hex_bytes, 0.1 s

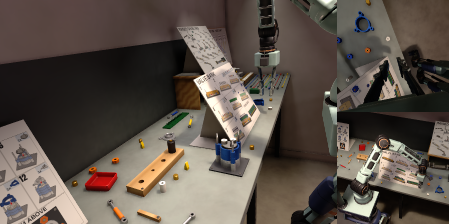R 437 290 1033, 2 100 1, 79 0 -61, 29. Base. Camera 411, -4 31 95, 99 12 0

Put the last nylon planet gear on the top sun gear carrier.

8FC7E888F8007E98B0C95800800800
